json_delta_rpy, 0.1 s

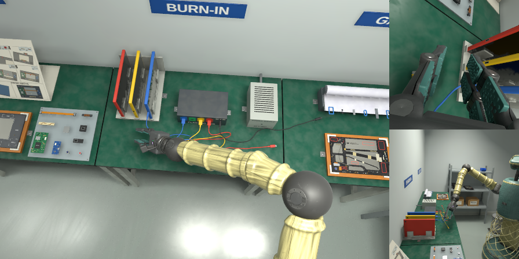R 921 -131 127, 65 44 -62, 75 -48 45, 34. Base. Camera 468 -171 1306, 31 -13 -94, -39 -92 0

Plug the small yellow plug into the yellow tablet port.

{"arm": {"position": {"x": -2.2, "y": -2.4, "z": -3.4}, "rotation": {"roll": 2.4, "pitch": 2.2, "yaw": 2.5}}}
